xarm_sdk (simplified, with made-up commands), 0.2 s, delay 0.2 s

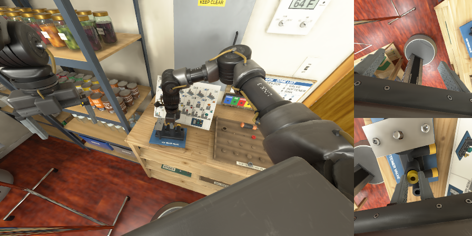R 543 -150 964, 0 0 -100, 88 -48 0, 22. L 436 196 1232, -10 10 -99, 25 -96 -13, 110. Head -20 48. Camera 125 -27 1509, 63 -23 -74, -34 -94 0
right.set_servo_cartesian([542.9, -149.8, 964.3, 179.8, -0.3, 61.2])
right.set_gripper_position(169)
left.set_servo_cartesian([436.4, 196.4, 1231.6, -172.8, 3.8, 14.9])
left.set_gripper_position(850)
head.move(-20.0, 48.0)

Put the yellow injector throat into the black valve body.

right.set_servo_cartesian([542.6, -150.0, 961.4, 179.8, -0.3, 61.2])
right.set_gripper_position(126)
left.set_servo_cartesian([436.2, 196.0, 1231.8, -172.8, 3.8, 14.9])
